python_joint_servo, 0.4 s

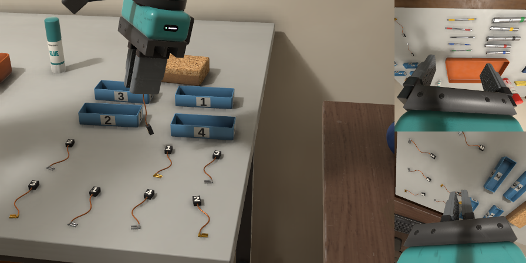R joints -12 55 72 -8 66 61, 720 -119 106, -18 18 -97, 69 72 1, 10. L joints -12 20 113 -25 54 28, 539 241 245, 0 0 -100, 0 100 0, 94. Camera 75 -432 432, 82 30 -49, 34 -94 -2
right.servo_j([-0.204, 0.960, 1.250, -0.138, 1.146, 1.069])
right.gripper.move(0.010)
left.servo_j([-0.214, 0.352, 1.976, -0.429, 0.936, 0.492])
left.gripper.move(0.094)

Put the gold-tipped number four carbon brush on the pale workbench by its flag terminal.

right.servo_j([-0.262, 0.949, 1.348, -0.174, 1.132, 0.866])
right.gripper.move(0.008)
